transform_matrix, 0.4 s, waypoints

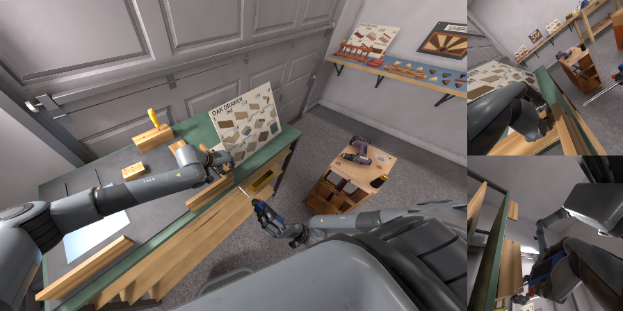R 300 -213 41, 93 36 8, -34 74 58, 36, tips 17 20 123, 26 71 125, 6 75 125, -14 68 121. L 511 -130 82, 4 -16 -99, -40 90 -16, 12, tips 17 -35 122, 25 -62 124, 6 -63 124, -14 -65 121. Base. Camera 125 -26 634, 62 -22 -75, -33 -94 0
right matrix: -0.150 -0.336 0.930 0.300 0.568 0.740 0.359 -0.213 -0.809 0.583 0.080 0.041; gripper: 0.036; thumb: 0.017 0.020 0.123; index: 0.026 0.071 0.125; middle: 0.006 0.075 0.125; ring: -0.014 0.068 0.121
left matrix: -0.917 -0.397 0.042 0.511 -0.398 0.903 -0.158 -0.130 0.025 -0.162 -0.986 0.082; gripper: 0.012; thumb: 0.017 -0.035 0.122; index: 0.025 -0.062 0.124; middle: 0.006 -0.063 0.124; ring: -0.014 -0.065 0.121
base: 0.000 0.000 0.000

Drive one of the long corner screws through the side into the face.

right matrix: -0.150 -0.336 0.930 0.299 0.568 0.741 0.359 -0.213 -0.809 0.582 0.080 0.041; gripper: 0.022; thumb: 0.022 0.064 0.106; index: 0.024 0.043 0.115; middle: 0.005 0.057 0.118; ring: -0.016 0.068 0.121
left matrix: -0.915 -0.401 0.043 0.511 -0.402 0.902 -0.158 -0.130 0.025 -0.162 -0.986 0.075; gripper: 0.000; thumb: 0.027 -0.077 0.095; index: 0.023 -0.036 0.112; middle: 0.006 -0.050 0.118; ring: -0.014 -0.060 0.119
